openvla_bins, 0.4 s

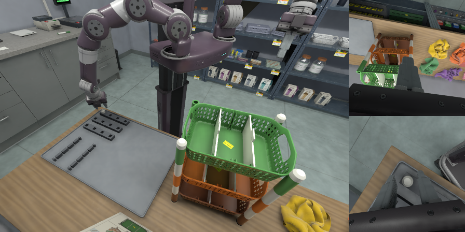R -436 -60 928, -17 37 91, 95 -17 25, 41. L 384 -222 560, -21 90 39, 89 34 -30, 0. Base. Camera 680, 5 -73 -68

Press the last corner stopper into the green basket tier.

126 144 141 128 128 128 112 128 128 128 128 128 128 0 128 128 128
